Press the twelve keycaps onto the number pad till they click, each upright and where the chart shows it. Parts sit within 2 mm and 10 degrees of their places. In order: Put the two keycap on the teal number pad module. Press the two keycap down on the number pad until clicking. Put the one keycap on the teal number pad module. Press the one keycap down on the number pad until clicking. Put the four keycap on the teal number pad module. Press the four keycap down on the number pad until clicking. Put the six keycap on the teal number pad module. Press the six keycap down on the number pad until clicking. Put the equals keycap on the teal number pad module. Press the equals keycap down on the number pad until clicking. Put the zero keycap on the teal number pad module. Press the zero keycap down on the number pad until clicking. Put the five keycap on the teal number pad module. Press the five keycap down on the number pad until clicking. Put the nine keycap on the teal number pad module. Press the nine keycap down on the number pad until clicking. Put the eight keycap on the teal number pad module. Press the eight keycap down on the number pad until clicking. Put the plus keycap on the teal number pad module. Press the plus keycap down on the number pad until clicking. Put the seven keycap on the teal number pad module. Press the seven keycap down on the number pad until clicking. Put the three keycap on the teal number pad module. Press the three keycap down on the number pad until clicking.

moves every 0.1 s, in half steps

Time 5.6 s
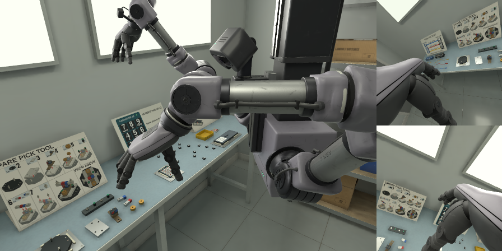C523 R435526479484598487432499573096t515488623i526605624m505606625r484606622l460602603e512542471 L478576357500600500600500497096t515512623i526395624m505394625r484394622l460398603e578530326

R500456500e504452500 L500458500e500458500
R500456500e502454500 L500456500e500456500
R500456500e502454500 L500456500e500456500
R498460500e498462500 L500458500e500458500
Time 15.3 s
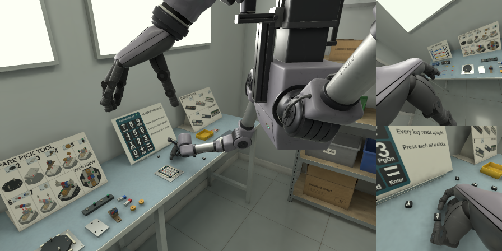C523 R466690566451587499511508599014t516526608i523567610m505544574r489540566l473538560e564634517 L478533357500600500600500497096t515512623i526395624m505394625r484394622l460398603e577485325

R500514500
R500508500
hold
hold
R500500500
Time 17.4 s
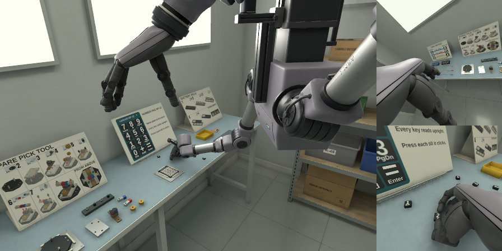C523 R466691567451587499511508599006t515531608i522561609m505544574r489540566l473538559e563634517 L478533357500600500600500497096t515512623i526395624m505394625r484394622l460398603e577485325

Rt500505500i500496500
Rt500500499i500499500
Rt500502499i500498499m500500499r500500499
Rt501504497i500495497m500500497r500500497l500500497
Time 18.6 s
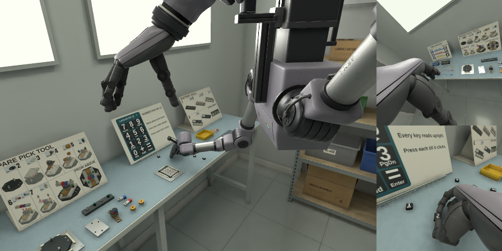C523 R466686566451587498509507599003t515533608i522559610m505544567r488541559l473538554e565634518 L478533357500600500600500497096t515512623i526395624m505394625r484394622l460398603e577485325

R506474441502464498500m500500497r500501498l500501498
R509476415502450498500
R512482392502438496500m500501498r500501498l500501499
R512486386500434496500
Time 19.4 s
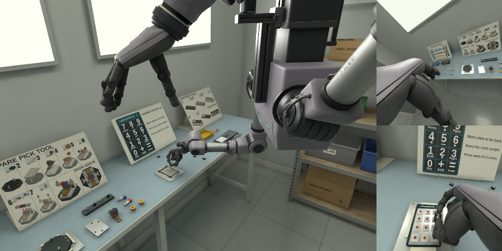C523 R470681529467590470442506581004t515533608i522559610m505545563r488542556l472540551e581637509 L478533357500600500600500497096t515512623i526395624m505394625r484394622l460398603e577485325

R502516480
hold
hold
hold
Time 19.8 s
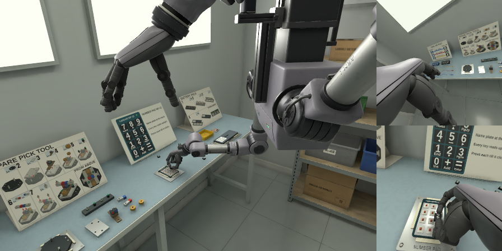C523 R470683527469590468438506578004t515533608i522559610m505545563r488542556l472540551e582637508 L478533357500600500600500497096t515512623i526395624m505394625r484394622l460398603e577485325

R495500492502498502500
R493500487504496504500
R492502485504496504500
R493504489504496502500
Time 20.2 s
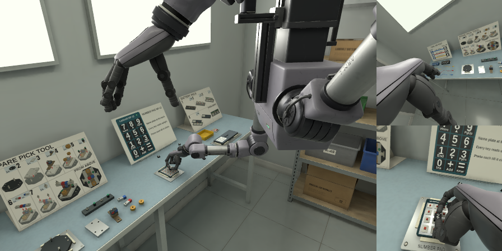C523 R469683524468590470436503577004t515533608i522559610m505545563r488542556l472540551e581638505 L478533357500600500600500497096t515512623i526395624m505394625r484394622l460398603e577485325

R495506492502498502500
R498508496
R502510500
R500508502
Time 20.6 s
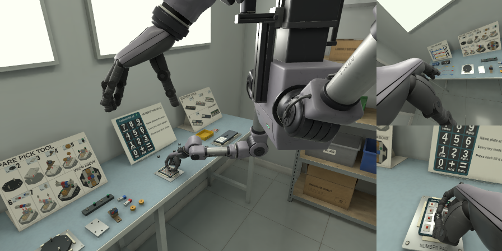C523 R468685524468590470435502576004t515533608i522559610m505545563r488542556l472540551e580638504 L478533357500600500600500497096t515512623i526395624m505394625r484394622l460398603e577485325

R500506500
R500506500
hold
R500502500
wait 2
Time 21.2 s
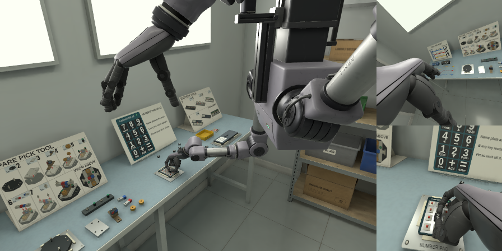C523 R468686524467590470435502576004t515533608i522559610m505545563r488542556l472540551e580638503 L478533357500600500600500497096t515512623i526395624m505394625r484394622l460398603e577485325

Rt501504499i500496498
Rt499500500i500499500
Rt500499500i500501500
hold
Rt500499500i500502500
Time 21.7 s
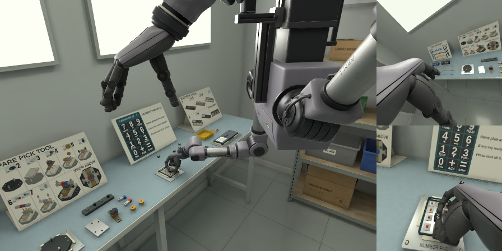C523 R468686524467590470435502576005t515532609i522559610m505545563r488542556l472540551e580638504 L478533357500600500600500497096t515512623i526395624m505394625r484394622l460398603e577485325

Rt500498500i500502500
hold
Ri500502500m500499502r500499502l500499502
R500496500t500498500i500503500m500499506r500499505l500499504
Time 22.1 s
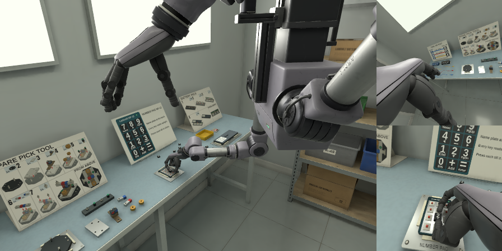C523 R468686524468590470435502576008t515530609i522562610m505544564r488542557l473539553e580638503 L478533357500600500600500497096t515512623i526395624m505394625r484394622l460398603e577485325

R498486500i500503500m500498507r500499506l500498505
R492482505502500502500m500499507r500499506l500499505
R483486508502502504500m500500505r500499505l500499504
R481496510502502504500r500499504
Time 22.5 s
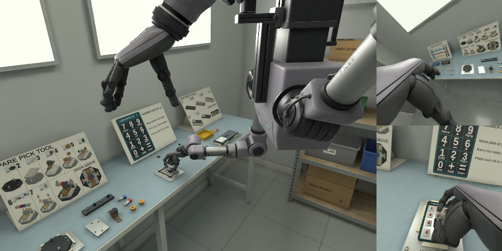C523 R466683525466590472436500577010t515529609i522564610m505543573r489540564l473538559e579638504 L478533357500600500600500497096t515512623i526395624m505394625r484394622l460398603e577485325

R483502508502502504500t501500500m500501502
R489508505
R496514502
R500516500
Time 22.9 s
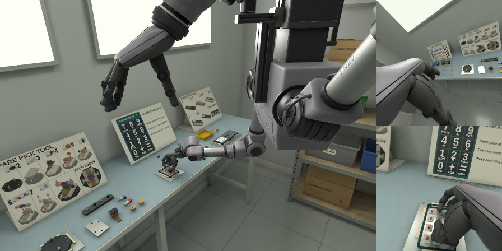C523 R464685526464589473437498577010t516529608i522564610m505544574r489540566l473537559e577638504 L478533357500600500600500497096t515512623i526395624m505394625r484394622l460398603e577485325

R502518500
R502520500t499500501
R502518500
Rt497500502
hold
Rt496501503
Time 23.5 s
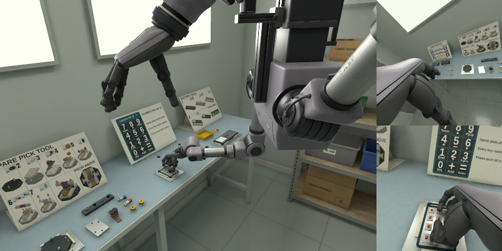C523 R464686526465589472436499577011t518528606i522564610m505544574r489540566l473537559e577638504 L478533357500600500600500497096t515512623i526395624m505394625r484394622l460398603e577485325

R502510498
R502502498t495501504
R502494498
R502486500
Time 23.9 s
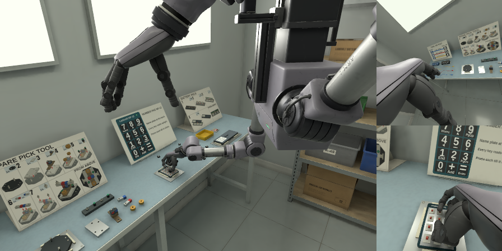C523 R464685526465589472437499577010t514529609i522564610m505544574r489540566l473537559e577638504 L478533357500600500600500497096t515512623i526395624m505394625r484394622l460398603e577485325

R499480508502502500500
R492476521500506500500t501500499
R482478540496514500500t502500498
R475486563494522501500t502500498
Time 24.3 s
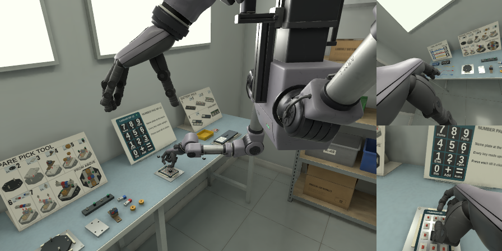C523 R462680530463589473441500580010t514529609i522564610m505544574r489540566l473537559e575638507 L478533357500600500600500497096t515512623i526395624m505394625r484394622l460398603e577485325

R469494584494526501500
R463500601494532503500
R461506605492534503500
R461512603492534503500
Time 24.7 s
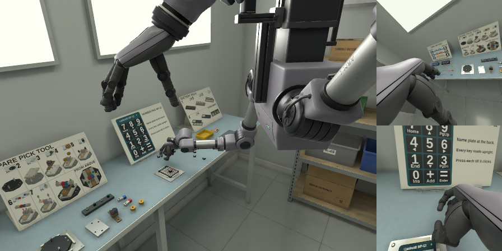C523 R455680550457587477459504591010t515529608i522564610m505544574r489540566l473537559e565634518 L478533357500600500600500497096t515512623i526395624m505394625r484394622l460398603e577485325

R462514597494532501500
R467518586494528503500
R475522567496522502500
R485530544498516500500
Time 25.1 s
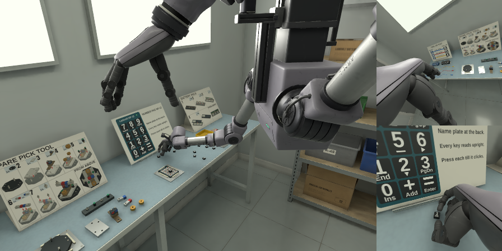C523 R448684569451585482478508597010t515529608i522564610m505544574r489540566l473537559e553630523 L478533357500600500600500497096t515512623i526395624m505394625r484394622l460398603e577485325

R488530523500510500500
R491526507
R494520499
R495516494
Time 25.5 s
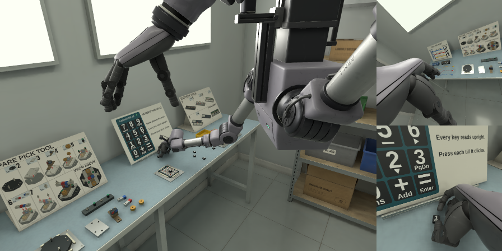C523 R446689572451585484482508598010t515529608i522564610m505544574r489540566l473537559e547628521 L478533357500600500600500497096t515512623i526395624m505394625r484394622l460398603e577485325

R496510496
hold
R500502500
hold
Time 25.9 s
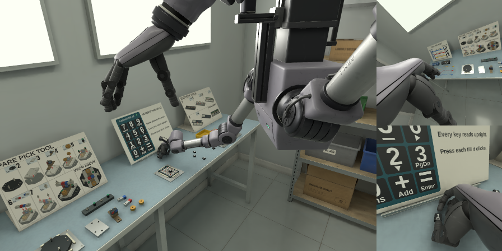C523 R445690571451585484482508598010t515529608i522564610m505544574r489540566l473537559e546628521 L478533357500600500600500497096t515512623i526395624m505394625r484394622l460398603e577485325

hold
Rt501503500i500496500
Rt501505500i500495500
Ri499495500
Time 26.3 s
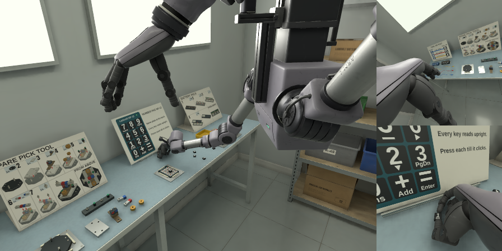C523 R445691571451585484482508598005t516532608i522561610m505544574r489540566l473537559e546628520 L478533357500600500600500497096t515512623i526395624m505394625r484394622l460398603e577485325

Ri500496500
Rt500498500i500499499
Rt500501499i500497498m500500498r500500499l500500499
R500502500t501504497i500495496m500500497r500500497l500500497
Ri500495498m500500497
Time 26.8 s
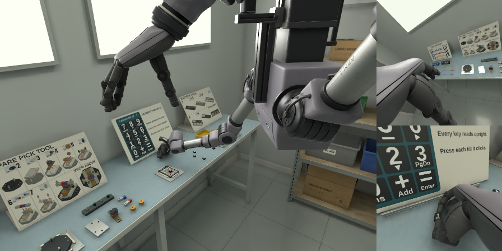C523 R445691571451585484482508598004t516532608i522559609m505544572r489540565l473537558e546628520 L478533357500600500600500497096t515512623i526395624m505394625r484394622l460398603e577485325

Rt501506498i500494498m500500497r500500497l500500498
Rm500500497r500500497l500500498
R500494500t500505499i499495498m500500497l500500498
R500482500t500503499i500497499m500500497r500500497l500500498
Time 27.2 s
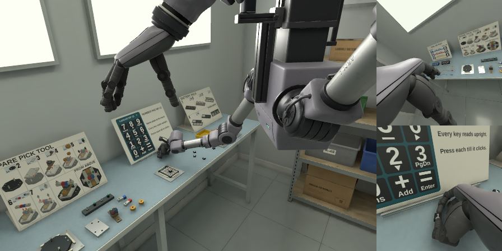C523 R445690571451585484482508598004t516532608i522558610m505544569r489540561l473538555e546628521 L478533357500600500600500497096t515512623i526395624m505394625r484394622l460398603e577485325

R503472494500498500500m500500497r500501498l500501498
R510466481500494500500
R520470458500486498500r500502500l500501500
R531474430502478498500
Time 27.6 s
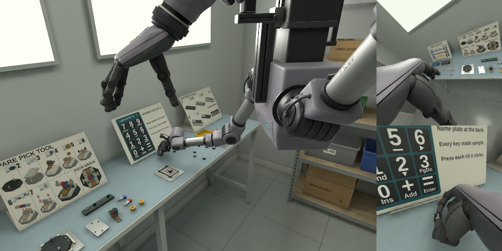C523 R448684567452586482477508597004t515532608i522558610m505544566r488541559l473538553e552630522 L478533357500600500600500497096t515512623i526395624m505394625r484394622l460398603e577485325

R538480409502472498500t501504499i500496498r500501500l500501500
R547484396500470498500t501504498r500500499l500501499
R548488390500466498500t501505498i500495497m500501498r500500498l500501498
R550494388502464496500t501506498i500494497r500501498
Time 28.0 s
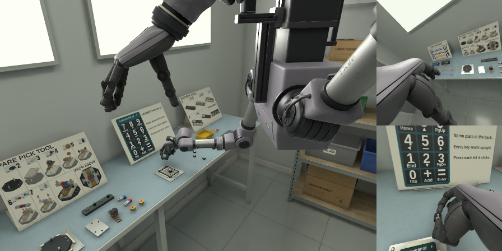C523 R457680546458587474458507590004t516532608i522558610m505544565r488542558l472540553e568635516 L478533357500600500600500497096t515512623i526395624m505394625r484394622l460398603e577485325

R545498397502468498500t501506497m500501498r500501498
R538502409500472498500
R532512428500476498500t501507497i500493496m500500499l500501499
R521522453500484498500
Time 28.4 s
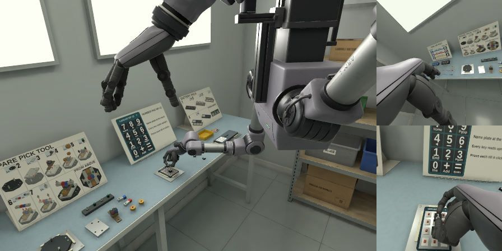C523 R466681526466588467440507580004t516533608i522558610m505545563r488543556l472540551e578638507 L478533357500600500600500497096t515512623i526395624m505394625r484394622l460398603e577485325

R511520475500492500500t500506498i499494497
R503510490t500504499i500496498
Rt500503499m500500502r500499501l500499501
Rm500499503r500499502l500499502
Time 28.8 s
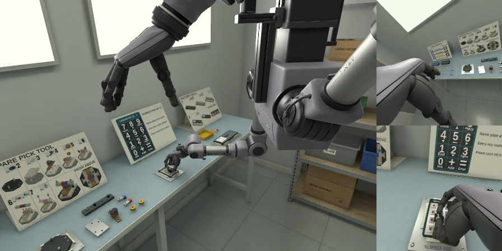C523 R467684522467588466438507578004t515532608i522558610m505545563r488543556l472540551e579638504 L478533357500600500600500497096t515512623i526395624m505394625r484394622l460398603e577485325

Rl500499502
Rr500500502l500499502
R500500498
R495500492502500502500
